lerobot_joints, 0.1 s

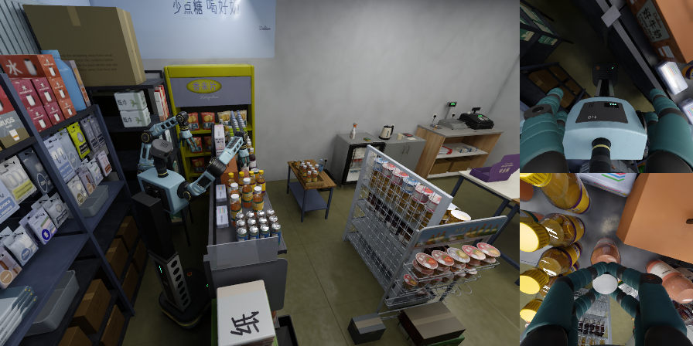R joints -9 138 22 77 -46 103 130, 428 -403 195, 4 -2 -100, 54 84 1, 0, tips 20 -5 127, 19 8 129, -19 9 129, -19 -11 130. L joints 160 3 -102 62 -22 115 -23, 285 -17 300, 0 0 -100, 0 -100 0, 112, tips 19 66 131, 19 -66 131, -19 -66 131, -19 66 131. Torso joints 931. Base. Camera -700 -1185 926, 75 43 -50, 50 -87 0
{"right_j1.pos": -8.6, "right_j2.pos": 138.0, "right_j3.pos": 21.7, "right_j4.pos": 77.2, "right_j5.pos": -45.7, "right_j6.pos": 103.1, "right_j7.pos": 129.6, "right_grip.pos": 0, "right_thumb_x.pos": 20.1, "right_thumb_y.pos": -4.6, "right_thumb_z.pos": 127.1, "right_index_x.pos": 18.6, "right_index_y.pos": 7.5, "right_index_z.pos": 128.9, "right_middle_x.pos": -18.6, "right_middle_y.pos": 9.0, "right_middle_z.pos": 129.5, "right_ring_x.pos": -18.6, "right_ring_y.pos": -11.2, "right_ring_z.pos": 130.4, "left_j1.pos": 160.1, "left_j2.pos": 3.4, "left_j3.pos": -102.1, "left_j4.pos": 61.9, "left_j5.pos": -22.4, "left_j6.pos": 115.1, "left_j7.pos": -22.8, "left_grip.pos": 100, "left_thumb_x.pos": 18.6, "left_thumb_y.pos": 66.1, "left_thumb_z.pos": 131.0, "left_index_x.pos": 18.6, "left_index_y.pos": -66.2, "left_index_z.pos": 131.0, "left_middle_x.pos": -18.6, "left_middle_y.pos": -66.2, "left_middle_z.pos": 131.0, "left_ring_x.pos": -18.6, "left_ring_y.pos": 66.2, "left_ring_z.pos": 131.0, "t1.pos": 931.0, "forward.pos": 0.0, "left.pos": 0.0, "turn_left.pos": 0.0}

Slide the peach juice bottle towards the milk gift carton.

{"right_j1.pos": -8.7, "right_j2.pos": 138.0, "right_j3.pos": 21.7, "right_j4.pos": 77.2, "right_j5.pos": -45.6, "right_j6.pos": 102.9, "right_j7.pos": 129.7, "right_grip.pos": 0, "right_thumb_x.pos": 19.1, "right_thumb_y.pos": 0.4, "right_thumb_z.pos": 124.1, "right_index_x.pos": 18.6, "right_index_y.pos": -10.5, "right_index_z.pos": 117.9, "right_middle_x.pos": -18.6, "right_middle_y.pos": -11.0, "right_middle_z.pos": 117.5, "right_ring_x.pos": -18.6, "right_ring_y.pos": 11.8, "right_ring_z.pos": 117.4, "left_j1.pos": 160.1, "left_j2.pos": 3.4, "left_j3.pos": -102.1, "left_j4.pos": 61.9, "left_j5.pos": -22.5, "left_j6.pos": 115.1, "left_j7.pos": -22.8, "left_grip.pos": 100, "left_thumb_x.pos": 18.6, "left_thumb_y.pos": 66.1, "left_thumb_z.pos": 131.0, "left_index_x.pos": 18.6, "left_index_y.pos": -66.2, "left_index_z.pos": 131.0, "left_middle_x.pos": -18.6, "left_middle_y.pos": -66.2, "left_middle_z.pos": 131.0, "left_ring_x.pos": -18.6, "left_ring_y.pos": 66.1, "left_ring_z.pos": 131.0, "t1.pos": 931.1, "forward.pos": 0.0, "left.pos": -0.1, "turn_left.pos": 0.0}
